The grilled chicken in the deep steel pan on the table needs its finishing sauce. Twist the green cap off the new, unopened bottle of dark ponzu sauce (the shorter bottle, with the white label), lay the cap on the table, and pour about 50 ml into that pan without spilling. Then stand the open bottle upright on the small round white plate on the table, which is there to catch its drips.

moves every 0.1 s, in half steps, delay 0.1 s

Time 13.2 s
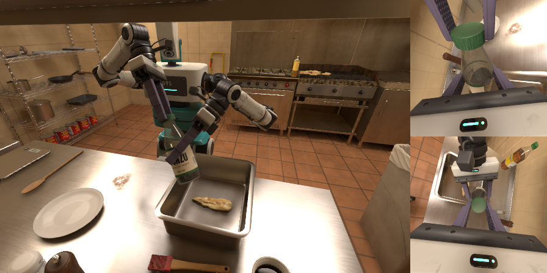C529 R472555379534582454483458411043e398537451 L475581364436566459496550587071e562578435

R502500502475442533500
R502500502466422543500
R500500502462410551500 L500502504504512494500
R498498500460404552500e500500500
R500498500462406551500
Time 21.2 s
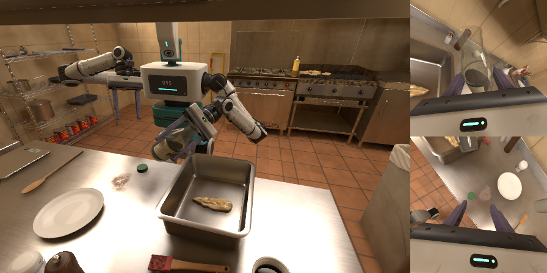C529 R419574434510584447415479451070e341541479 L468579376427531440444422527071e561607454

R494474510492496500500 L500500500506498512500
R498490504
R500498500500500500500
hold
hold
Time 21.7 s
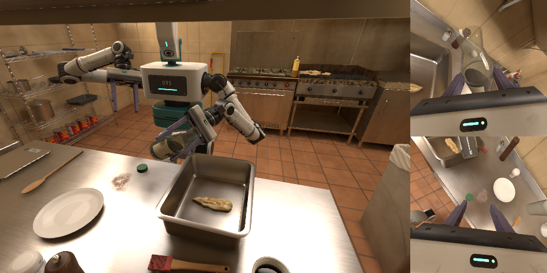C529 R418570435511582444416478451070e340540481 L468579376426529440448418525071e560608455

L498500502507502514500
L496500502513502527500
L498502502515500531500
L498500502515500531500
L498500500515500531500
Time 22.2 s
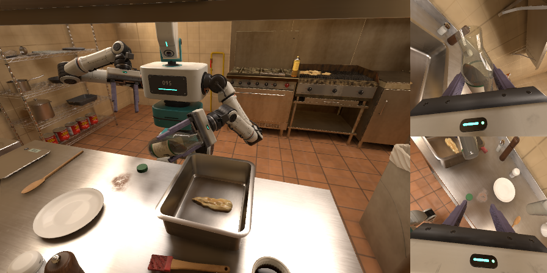C529 R418570435511582444416478451070e340540481 L467580376420519443467407516071e558614461

L500498500515498531500
L500498502513498527500
L500498502511500522500
L500498500509500518500
L500498498507500514500
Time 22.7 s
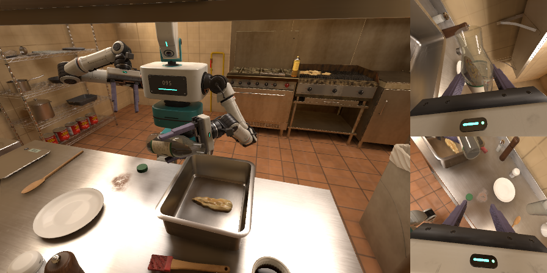C529 R418571435511582444416478451070e340540481 L467579376417506444490401505071e553620467

L500500500506500512500
L498498502504500510500
L498498502504500508500
hold
L500498500502500502500
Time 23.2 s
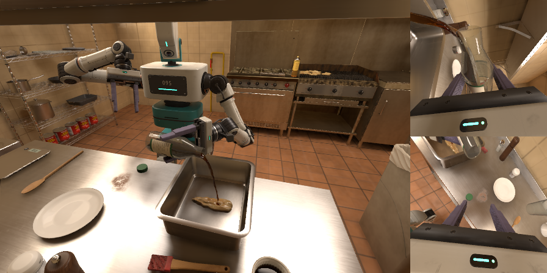C529 R418571435511582444416478451070e340540481 L467579376417501444498400501071e551622469

hold
hold
hold
hold
hold
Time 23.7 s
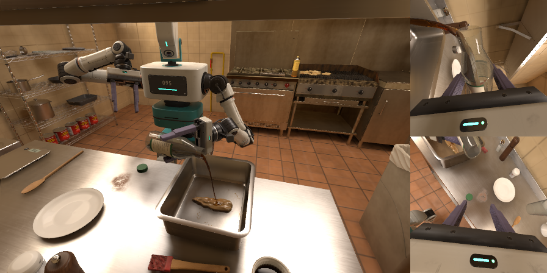C529 R418571435511582444416478451070e340540481 L467579376417501444499400500071e551622469

hold
hold
hold
hold
hold
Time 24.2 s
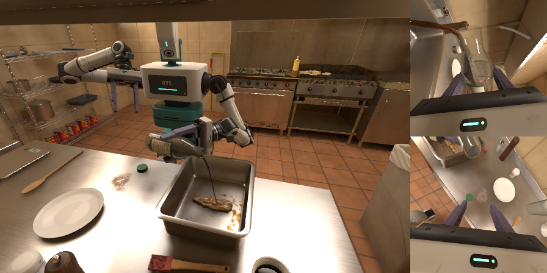C529 R418570435511582444416478451070e340540481 L467579376417501444499400500071e551622469

hold
hold
hold
L500500500496500496500
L500500500492500488500
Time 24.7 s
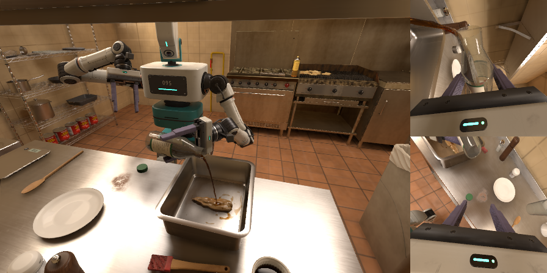C529 R418571435511582444416478451070e340540481 L467579376417501444497400501071e552621468

L500500502489500478500
L500500502487500469500
L502502500485500467500
L502500498483500467500
L502498498483502467500
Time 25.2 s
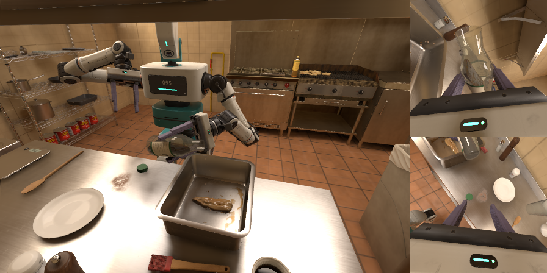C529 R418571435511582444416478451070e340540481 L467580376420516443471405514071e557615462

L504496498483500465500
L504496500483500463500
L502494500482500459500
L504494498480500457500
L504494498480500459500
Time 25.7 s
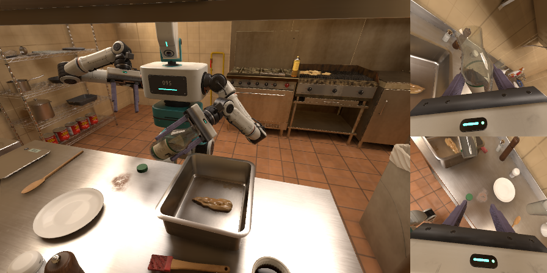C529 R418571435511582444416478451070e340540481 L468579376429535438438427529071e561604452

L504492498480502459500
L506492498480502457500
L506496498480500457500
L504500498480500461500
L504502498485500469500
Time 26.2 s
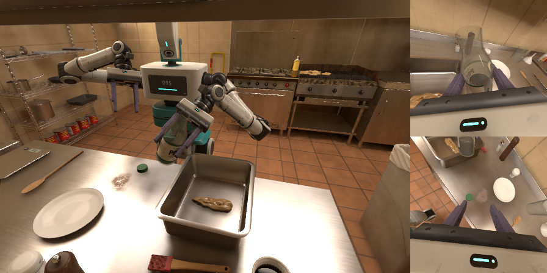C529 R418571435511582444416478451070e340540481 L469578375446547430416464541071e560594442

L504500500491500480500
hold
L500500500498500498500
hold
hold
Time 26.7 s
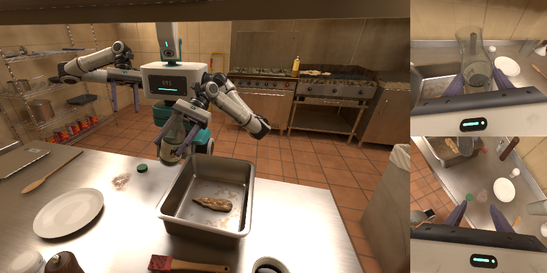C529 R418570435511582444416478451070e340540481 L470578375450548428413474542071e559593440

L500498502
hold
hold
hold
hold
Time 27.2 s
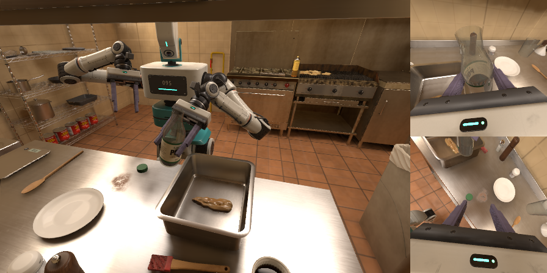C529 R418571435511582444416478451070e340540481 L470578375450548428413474542071e559593440

hold
hold
L490500498498502496500
L476502495496504494500
L456504488494506490500
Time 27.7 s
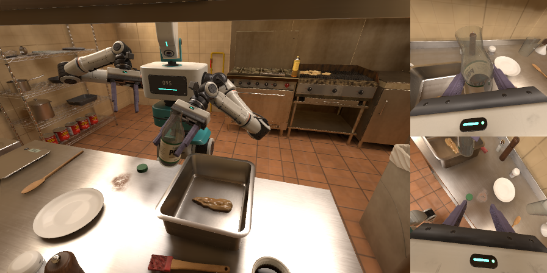C529 R418570435511582444416478451070e340540481 L467579374451549428413477544071e557593439

L437506484493508486500
L417510479491510482500
L403514476489512480500
L397520474489514482500
L395524474490514488500
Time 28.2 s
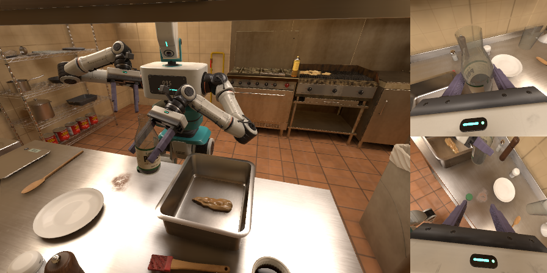C529 R418571435511582444416477451070e340540481 L444582368452551428415496553071e537591428

L395530476494514494500
L395534476498514498500
L397538476500514500500
L397538476500514500500
L397538476500514502500
